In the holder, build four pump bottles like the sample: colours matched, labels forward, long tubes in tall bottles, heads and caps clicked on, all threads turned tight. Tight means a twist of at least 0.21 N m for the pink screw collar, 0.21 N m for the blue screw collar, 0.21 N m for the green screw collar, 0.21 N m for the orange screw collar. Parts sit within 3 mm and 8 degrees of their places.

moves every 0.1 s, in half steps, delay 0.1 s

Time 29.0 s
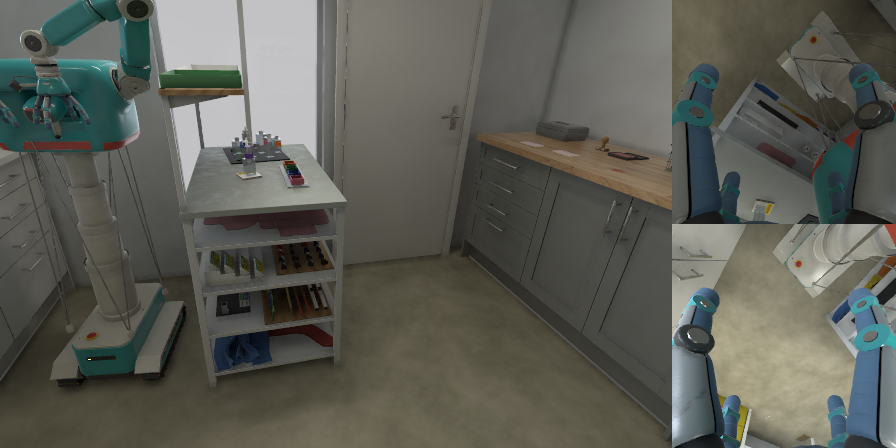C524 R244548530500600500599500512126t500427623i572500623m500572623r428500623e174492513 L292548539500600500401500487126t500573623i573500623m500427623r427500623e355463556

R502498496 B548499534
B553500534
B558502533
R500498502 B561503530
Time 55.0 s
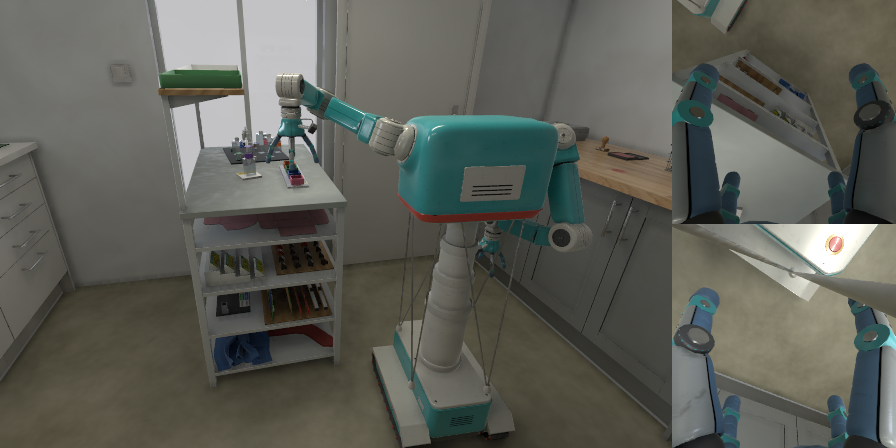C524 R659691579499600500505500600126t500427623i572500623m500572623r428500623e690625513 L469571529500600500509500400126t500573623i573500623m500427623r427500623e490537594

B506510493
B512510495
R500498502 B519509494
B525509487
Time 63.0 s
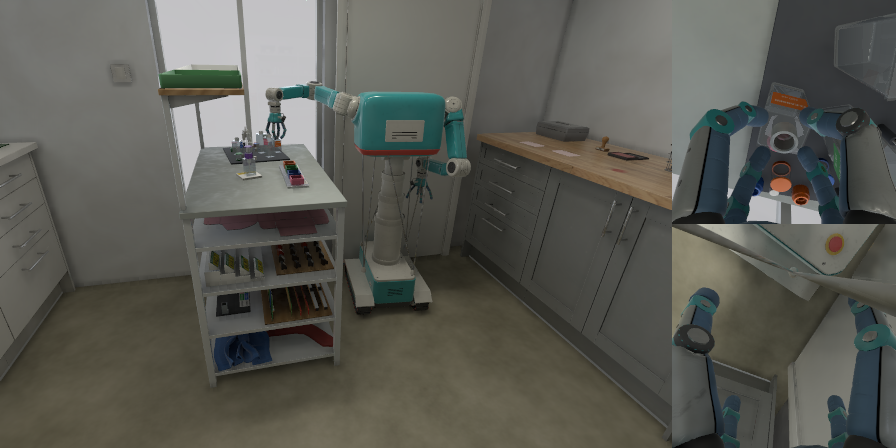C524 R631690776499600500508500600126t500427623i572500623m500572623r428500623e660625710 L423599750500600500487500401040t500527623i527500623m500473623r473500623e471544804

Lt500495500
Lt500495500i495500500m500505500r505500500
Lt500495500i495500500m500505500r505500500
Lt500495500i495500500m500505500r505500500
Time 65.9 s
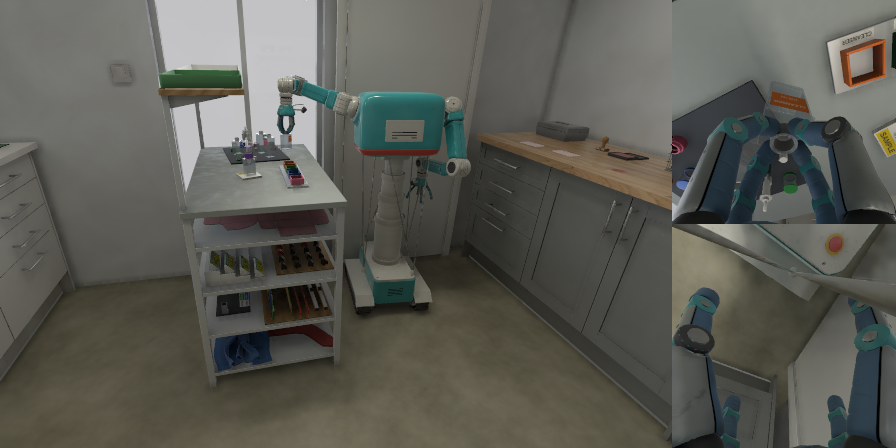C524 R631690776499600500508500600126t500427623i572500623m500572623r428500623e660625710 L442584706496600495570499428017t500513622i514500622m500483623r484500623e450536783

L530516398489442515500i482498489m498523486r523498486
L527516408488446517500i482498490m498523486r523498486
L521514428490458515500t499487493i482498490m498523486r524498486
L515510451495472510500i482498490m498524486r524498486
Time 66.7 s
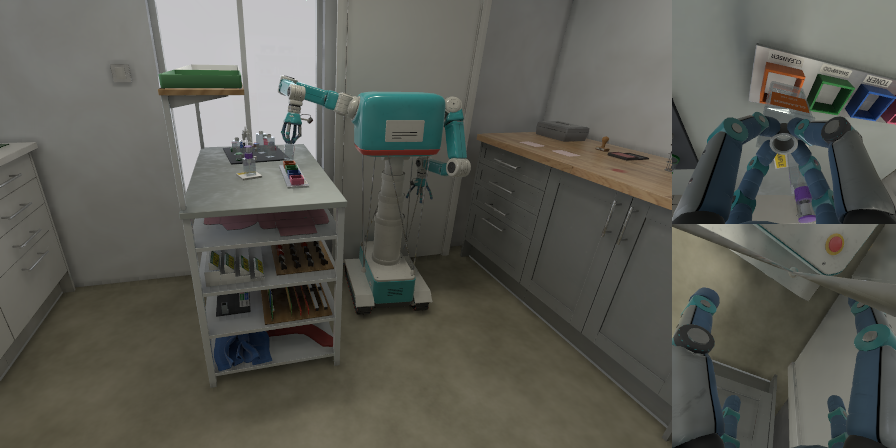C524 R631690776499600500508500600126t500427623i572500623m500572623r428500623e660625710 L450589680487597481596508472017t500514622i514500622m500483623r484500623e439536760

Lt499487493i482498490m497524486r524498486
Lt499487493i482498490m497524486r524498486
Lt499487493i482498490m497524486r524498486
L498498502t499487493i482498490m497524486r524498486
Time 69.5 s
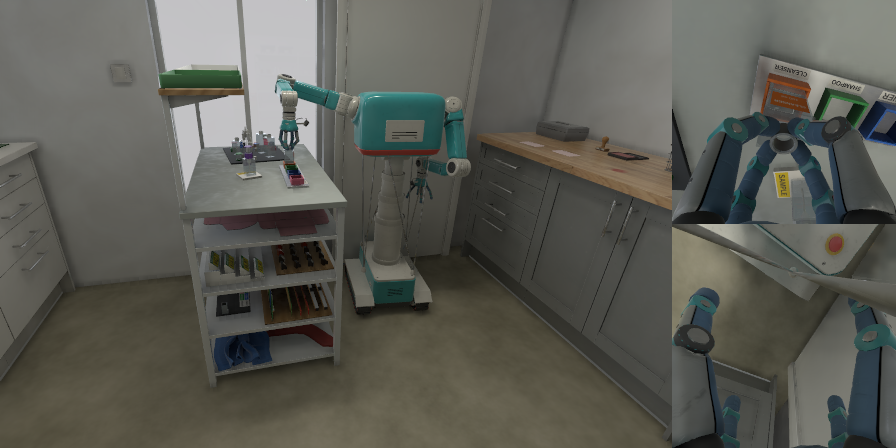C524 R631690776499600500508500600126t500427623i572500623m500572623r428500623e660625710 L449596677497600497596502473017t500514622i514500622m500483623r484500623e437534750

Lt500500501i499500500m500501500r501500500
Lt500501500i501500500m500499500r499500500
Lt500502500i503500500m500498500r498500500
L498502500t500504499i504500499m500497499r497500499
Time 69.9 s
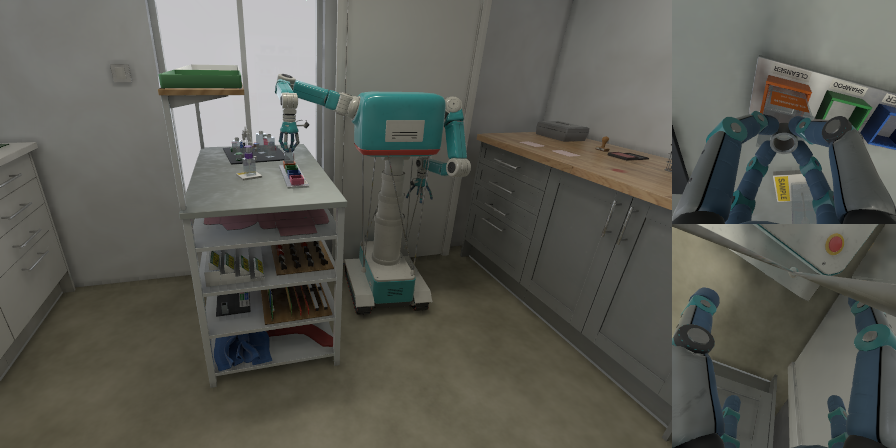C524 R631690776499600500508500600126t500427623i572500623m500572623r428500623e660625710 L449598677497600497596502473020t500515623i516500623m500482623r482500623e437534749

Lt500509500i509500500m500492500r492500500
Lt500513501i512500501m500489500r491500500
Lt500513501i512500501m500489500r494500500
Lt500511501i511500501m500491500r497500500
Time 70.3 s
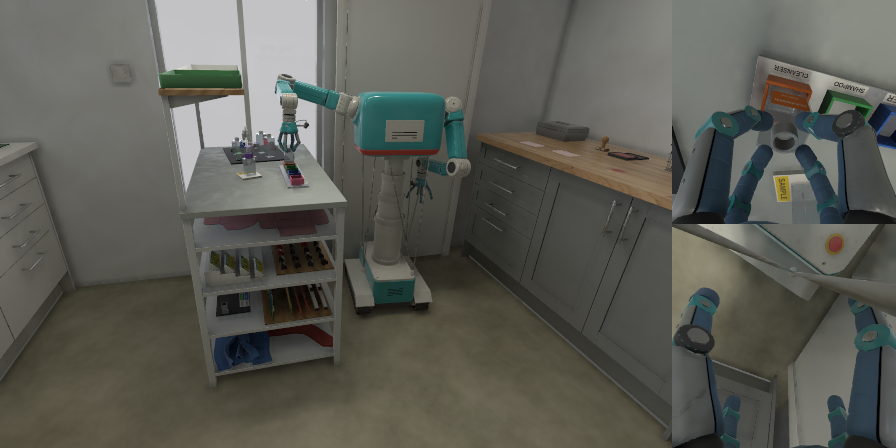C524 R631690776499600500508500600126t500427623i572500623m500572623r428500623e660625710 L448598677497600497596502473036t500524622i523500622m500474623r475500623e437534749

hold
Lt500499500i507500501m500501500
Lt500496500i506500502m500504500
Lt500495500i504500502m500505500
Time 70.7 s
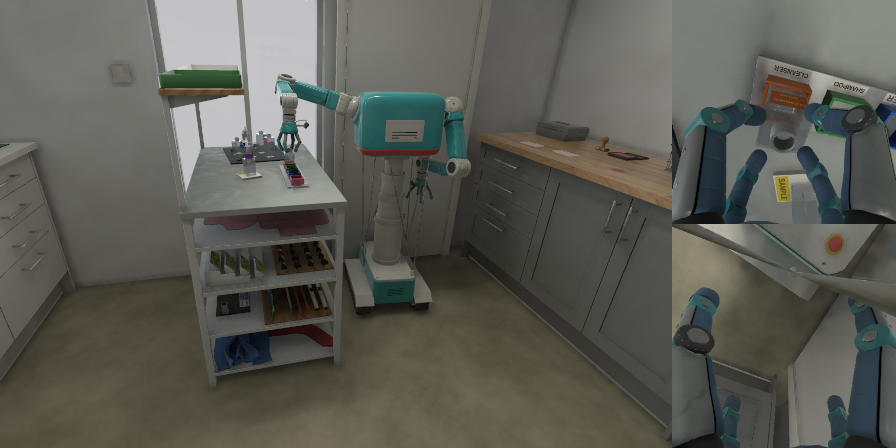C524 R631690776499600500508500600126t500427623i572500623m500572623r428500623e660625710 L448598677497600497596502473048t500531623i529500622m500469623r474500623e437534749

Li499500501
L496490502i497500500r502500500
L490472503502498500500t500493497i487500496m500511496r511500496
L471460507504496500500t500486495i479500492m500520492r520500492
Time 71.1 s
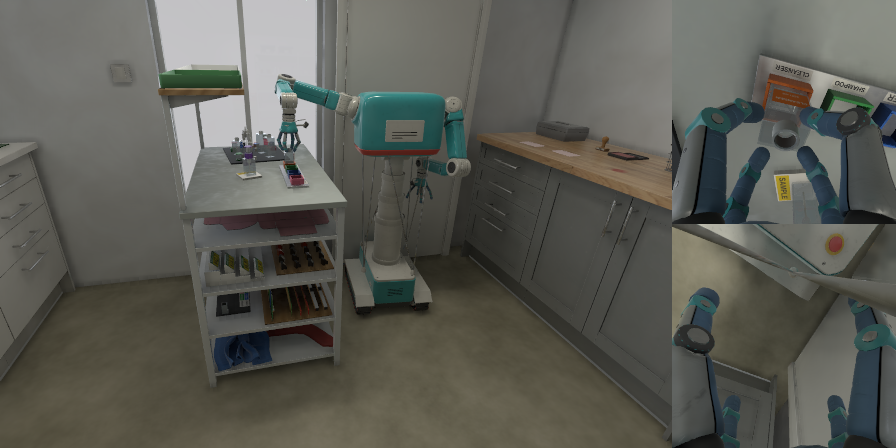C524 R631690776499600500508500600126t500427623i572500623m500572623r428500623e660625710 L448597677497600498596502473040t500527623i530500624m500473623r475500623e437534749

L445460513506494501500t500501501i498500500m500499501r497500501
L419468522508492499500
L402482533508492499500i509500504
L398494540508494501500e502508520
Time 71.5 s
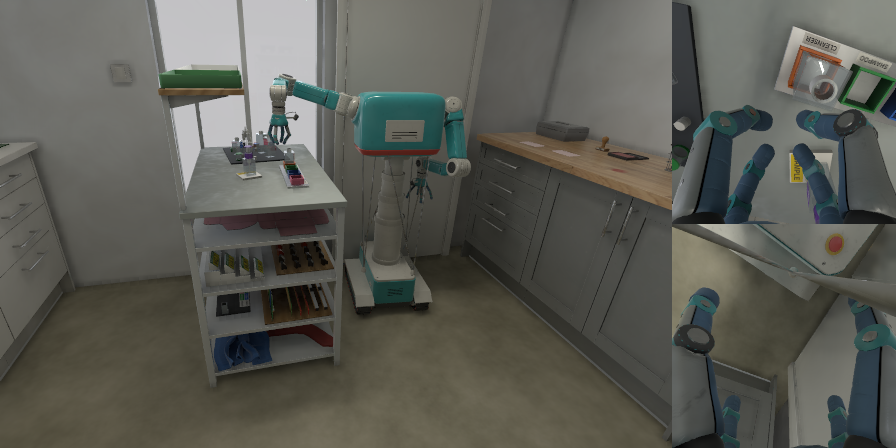C524 R631690776499600500508500600126t500427623i572500623m500572623r428500623e660625710 L434590681498600502598503478034t500525623i524500622m500477622r477500622e438533752

L397504546508494501500
L399512548506496499500
L400514553508498501500m500499500
L404514555508498501500
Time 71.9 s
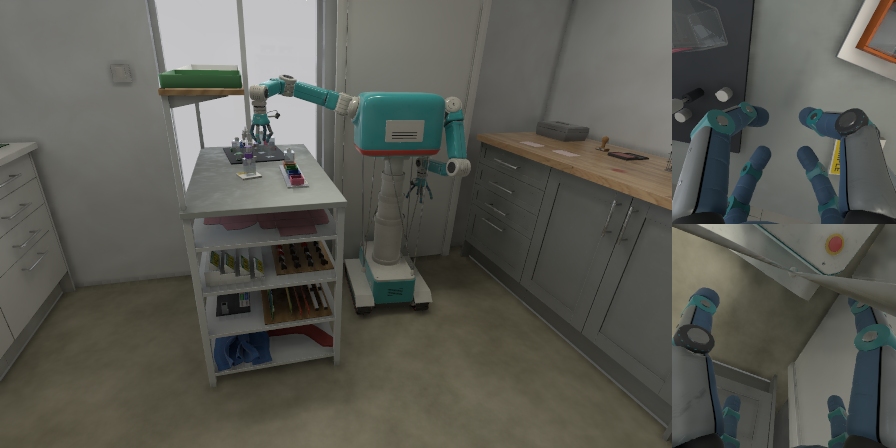C524 R631690776499600500508500600126t500427623i572500623m500572623r428500623e660625710 L409592693498600508598503482039t500526623i526500623m500474623r474500623e438535756

L406512559508500501500
L409508566510502503500
L417504572512504505500
L426500581508508505500
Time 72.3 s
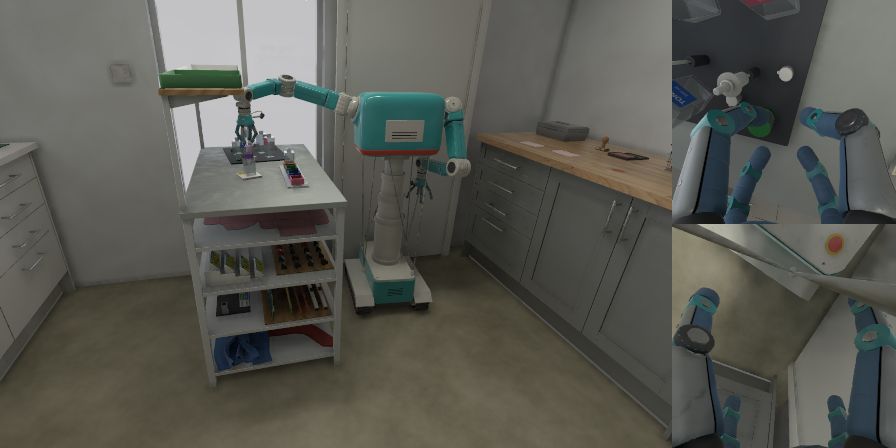C524 R631690776499600500508500600126t500427623i572500623m500572623r428500623e660625710 L392594705498599514598505481040t500526624i526500623m500473623r474500623e438535755

L431496588502514504500
L441494593494518503500
L451492594484522500500
L462494583480520498500
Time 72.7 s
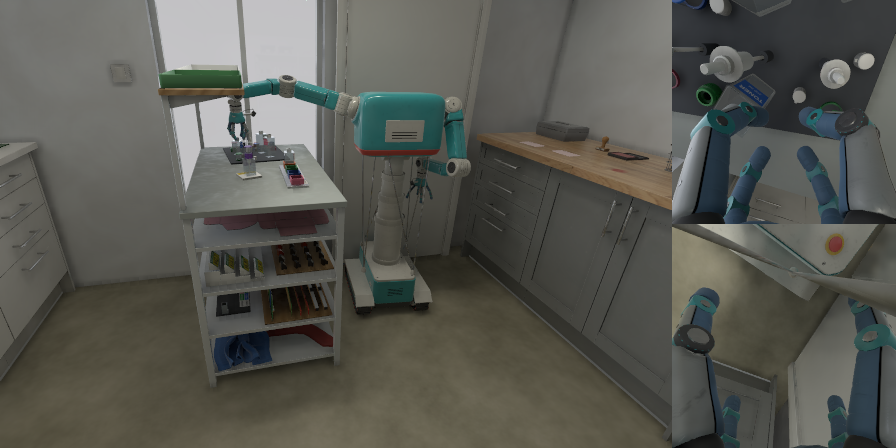C524 R631690776499600500508500600126t500427623i572500623m500572623r428500623e660625710 L378594725497599513595506470040t500526624i526500623m500473623r474500623e439536758

L474496560480516496500
L485496533486512497500
L495496514494506499500
hold
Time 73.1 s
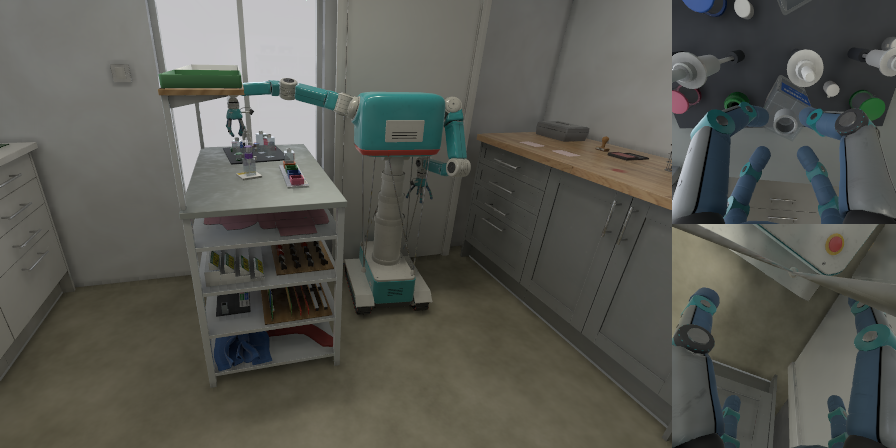C524 R631690776499600500508500600126t500427623i572500623m500572623r428500623e660625710 L373593736501600500591500459040t500526624i526500623m500473623r474500623e439539764

hold
hold
hold
hold
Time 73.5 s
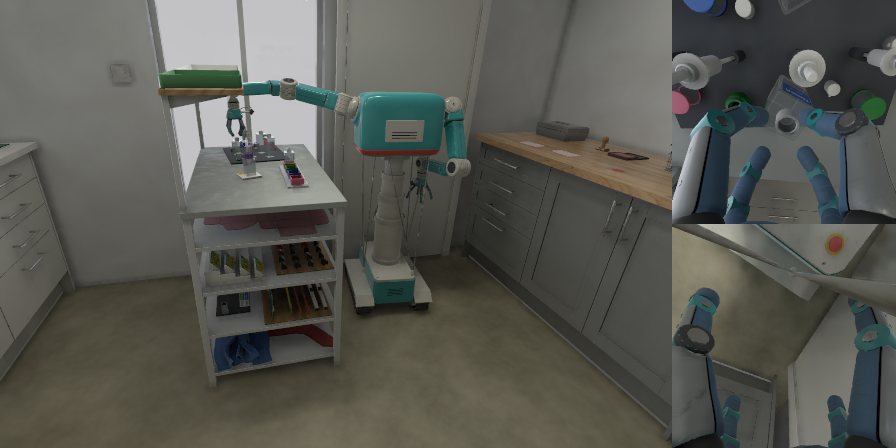C524 R631690776499600500508500600126t500427623i572500623m500572623r428500623e660625710 L373593736500600500591500459040t500526624i526500623m500473623r474500623e440539764

L500498498
hold
hold
hold
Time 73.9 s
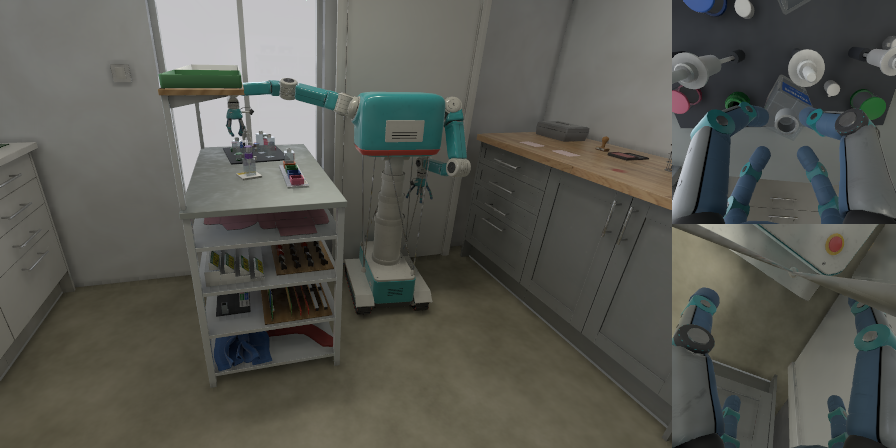C524 R631690776499600500508500600126t500427623i572500623m500572623r428500623e660625710 L373593736500600500591500459040t500526624i526500623m500473623r474500623e440539764

L500508498
L502520496
L502526496
L502524496
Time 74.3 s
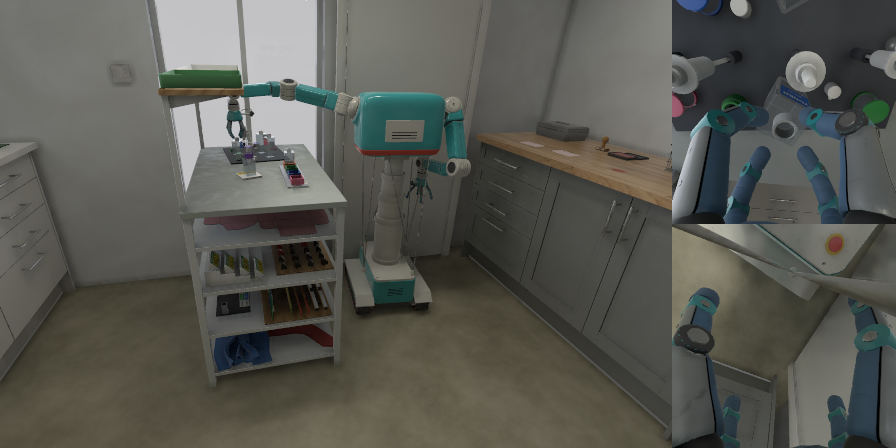C524 R631690776499600500508500600126t500427623i572500623m500572623r428500623e660625710 L373596735500600500591500459040t500526624i526500623m500473623r474500623e439540764

L502512498
hold
L500498500
Lt500495500i496500500m500504500r504500500
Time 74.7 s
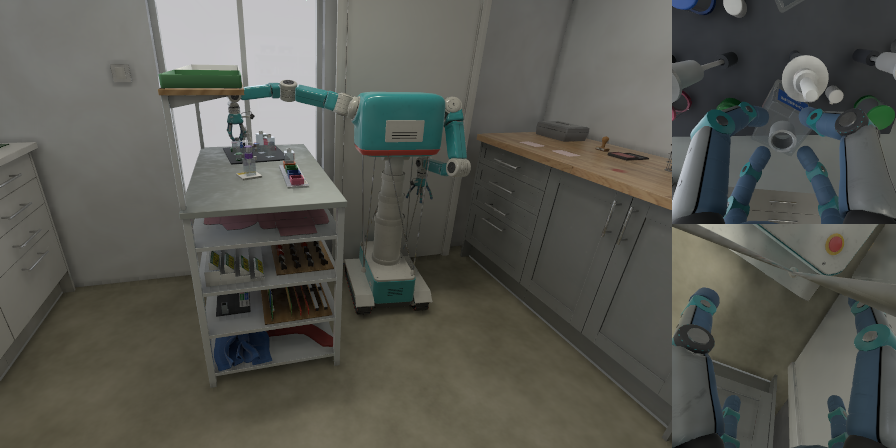C524 R631690776499600500508500600126t500427623i572500623m500572623r428500623e660625710 L373599735500600500591500459040t500526624i526500623m500473623r474500623e439542765

Lt500494500i495500500m500505500r505500500
Lt500494500i495500500m500505500r505500500
Lt500494500i495500500m500505500r505500500
Lt500494500i495500500m500505500r505500500
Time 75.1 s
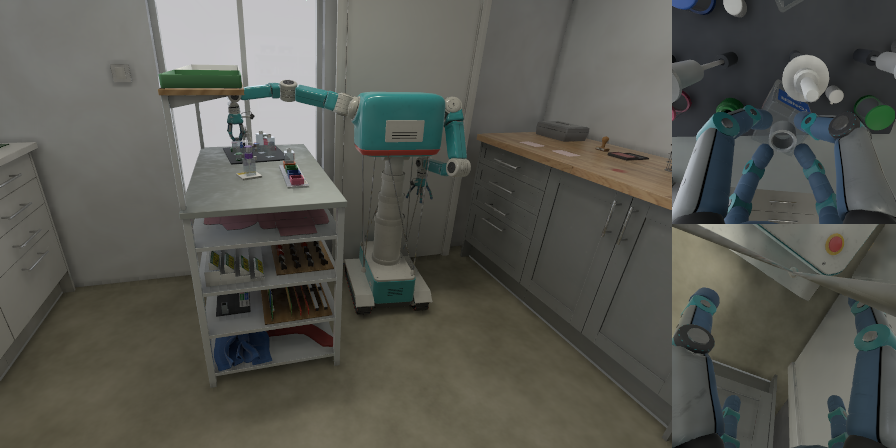C524 R631690776499600500508500600126t500427623i572500623m500572623r428500623e660625710 L373599735500600500591500459027t500519624i521500623m500478623r479500623e439542765

Lt500494500i495500500m500505500r505500500
Lt500494500i495500500m500505500r505500500
Li494500500m500506500r505500500
Lt500500499i499500499m500501499r505500500
Lt500494497i494500497m500507497r505500498
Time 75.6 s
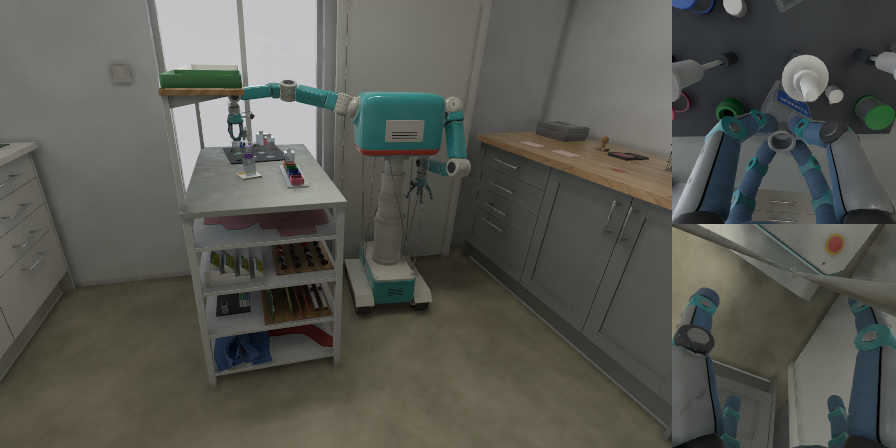C524 R631690776499600500508500600126t500427623i572500623m500572623r428500623e660625710 L373599735500600500591500459019t500514625i517500624m500482625r484500624e439542765

Lt500488494i485500492m500515492r513500493
Lt500483491i478500487m500523487r521500487
Lt500485492i479500489m500522488r519500489
L500490500i480500489
L500484500m500521489
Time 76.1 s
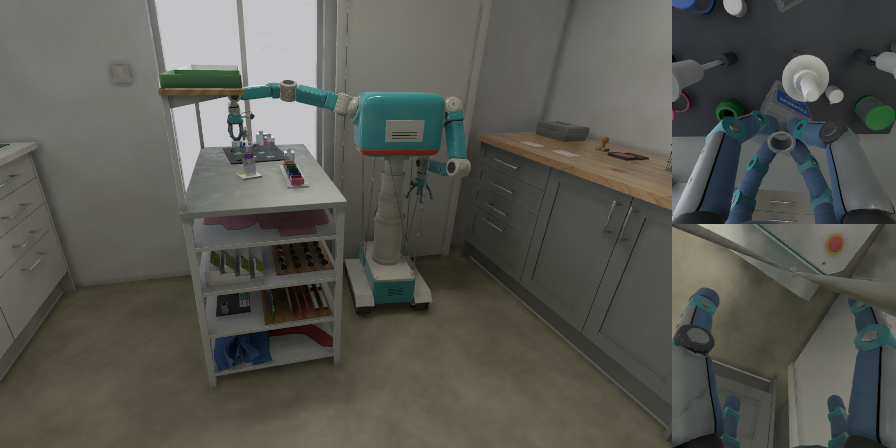C524 R631690776499600500508500600126t500427623i572500623m500572623r428500623e660625710 L373599735500600500591500459016t500513623i516500623m500483623r485500623e439542765

L500486500
hold
hold
hold
